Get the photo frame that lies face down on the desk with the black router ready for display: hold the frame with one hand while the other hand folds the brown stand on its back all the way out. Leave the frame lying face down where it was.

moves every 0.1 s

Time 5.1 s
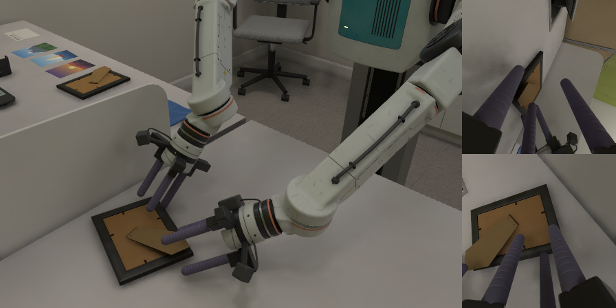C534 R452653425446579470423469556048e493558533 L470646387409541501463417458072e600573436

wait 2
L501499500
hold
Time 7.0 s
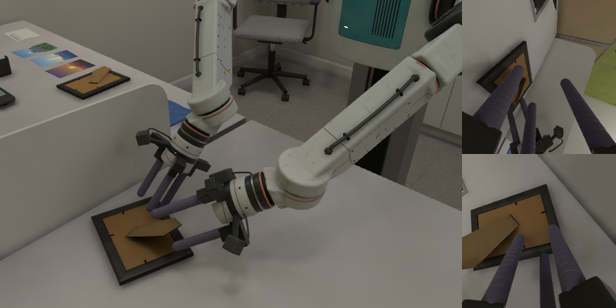C534 R452653425446579470423469556048e493558533 L466635391409541501463417458072e600563437

L493487506e490494507
L494489506
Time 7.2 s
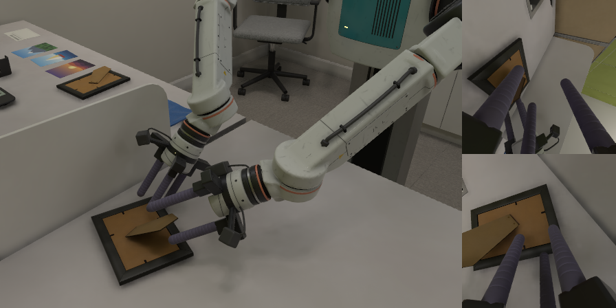C534 R452653425446579470423469556048e493558533 L464632392409541501463417458072e598561438

L495491505
L498495503
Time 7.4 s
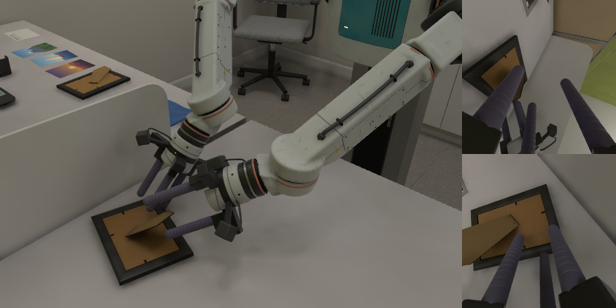C534 R452653425447579470423469556048e493558533 L463629394409541501462417458072e598560438

L499496502
hold
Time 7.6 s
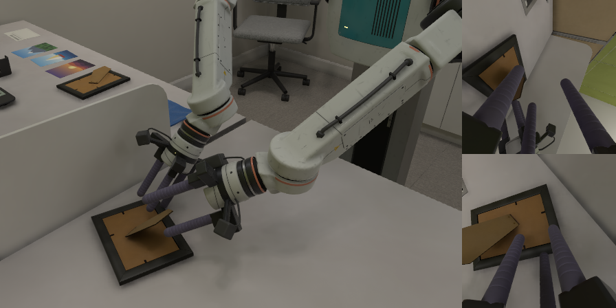C534 R452653425447579470423469556048e493558533 L462628394409541501462417458072e597559439

hold
L500499501
hold
L501499501500500500497
